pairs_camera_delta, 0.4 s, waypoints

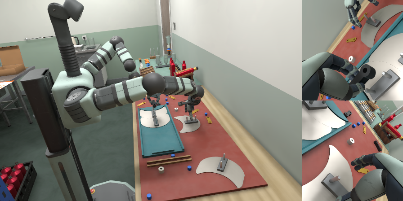R 215 79 1105, 10 90 43, -9 -42 90, 80, tips 13 -7 104, 20 85 105, 6 85 106, -8 34 55. L 18 15 1211, 10 90 43, -99 13 -5, 10, tips 13 -27 104, 20 -50 105, 6 -49 105, -8 -36 47. Base. Camera 1434, -10 -90 -43

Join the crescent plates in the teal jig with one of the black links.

R: position x=+0 y=+0 z=-1 grip=-1 thumb thumb_x=+0 thumb_y=+0 thumb_z=+0 index index_x=+0 index_y=+0 index_z=+0 middle middle_x=+0 middle_y=+0 middle_z=+0 ring ring_x=+0 ring_y=+0 ring_z=+0 | L: position x=-2 y=+26 z=-59 rotation rx=-0.1 ry=-0.2 rz=-0.1 grip=-10 thumb thumb_x=+2 thumb_y=-14 thumb_z=-5 index index_x=-1 index_y=+8 index_z=-3 middle middle_x=-1 middle_y=+8 middle_z=-3 ring ring_x=+0 ring_y=+1 ring_z=+1 | base forward=-1 left=+0 turn_left=+0.0
